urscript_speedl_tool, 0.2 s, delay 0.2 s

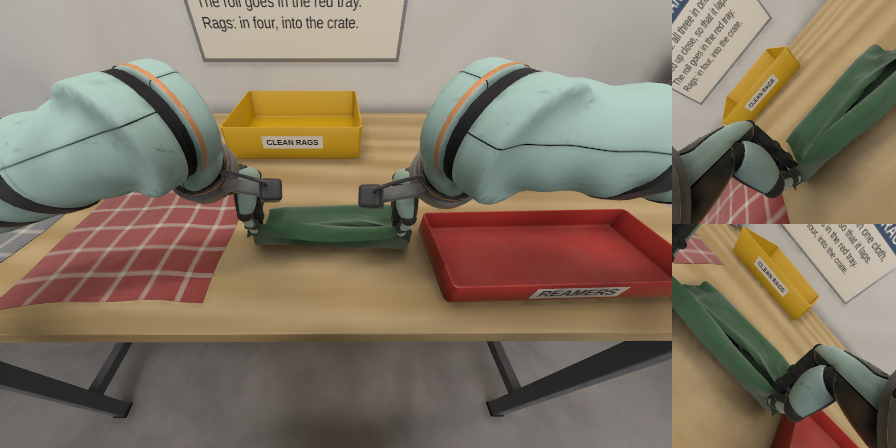R 91 248 250, 0 100 -1, 0 1 100, 0, tips 13 27 103, 17 36 103, 4 34 103. L -118 252 261, 0 100 -2, 0 -2 -100, 0, tips 13 -25 104, 17 -36 103, 4 -33 103. Base. Head 0 22. Camera 308, 0 70 71, 100 0 0

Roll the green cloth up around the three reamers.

speedl(in_tool([-0.010, 0.075, -0.020, 0.10, 0.00, 0.00]), a=5) # right
rq_move(255) # right
set_thumb([0.000, 0.000, 0.000]) # right
set_index([0.000, 0.000, 0.000]) # right
set_middle([0.000, 0.000, 0.000]) # right
speedl(in_tool([0.010, -0.065, -0.016, -0.10, 0.00, 0.00]), a=5) # left
rq_move(255) # left
set_thumb([0.000, 0.000, 0.000]) # left
set_index([0.000, 0.000, 0.000]) # left
set_middle([0.000, 0.000, 0.000]) # left
set_base([0.000, 0.000, 0.00])
set_head([0.00, 0.00])
